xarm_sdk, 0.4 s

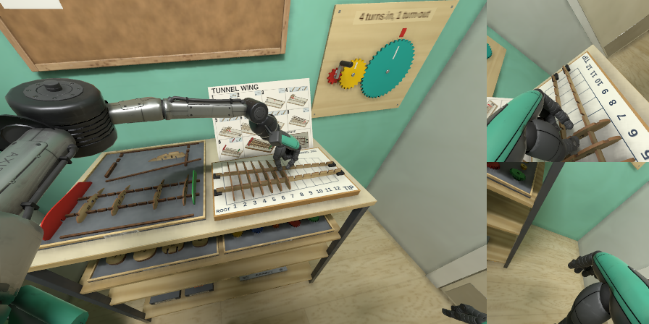R 301 -433 711, 0 0 -100, 100 0 0, 96, tips 15 -12 123, 21 106 124, 4 106 125, -13 107 122, -28 104 102. L 574 15 930, 0 2 -100, -49 87 2, 3, tips 15 -34 125, 16 -61 125, 6 -43 74, -10 -40 66, -21 -39 59. Base. Head 15 30. Camera 155 24 1280, 74 23 -63, 26 -96 -4
right.set_servo_cartesian([301.3, -432.6, 710.8, 179.9, 0.1, 90.0])
right.set_gripper_position(850)
right.move_thumb(15.0, -12.1, 123.0)
right.move_index(21.1, 105.7, 124.2)
right.move_middle(4.0, 106.3, 125.3)
right.move_ring(-12.5, 106.7, 121.6)
right.move_little(-28.1, 104.4, 102.2)
left.set_servo_cartesian([573.7, 15.1, 930.4, 178.9, 0.5, -150.4])
left.set_gripper_position(30)
left.move_thumb(15.2, -33.5, 124.6)
left.move_index(15.8, -60.6, 125.3)
left.move_middle(6.3, -43.1, 74.1)
left.move_ring(-9.5, -40.3, 65.6)
left.move_little(-21.0, -39.0, 59.2)
base.move(0.0, 0.0, 0.0)
head.move(15.4, 30.4)

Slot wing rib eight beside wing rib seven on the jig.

right.set_servo_cartesian([301.1, -432.4, 711.1, 179.9, 0.1, 90.0])
right.move_thumb(14.9, -12.0, 123.1)
right.move_index(21.1, 105.6, 124.3)
right.move_ring(-12.6, 106.7, 121.6)
left.set_servo_cartesian([580.1, 90.4, 957.1, 179.9, 1.4, -136.3])
left.set_gripper_position(33)
left.move_thumb(15.2, -33.3, 124.7)
left.move_index(15.5, -60.0, 125.3)
left.move_middle(6.3, -43.2, 74.6)
left.move_ring(-9.6, -40.1, 65.2)
left.move_little(-21.0, -39.2, 59.7)
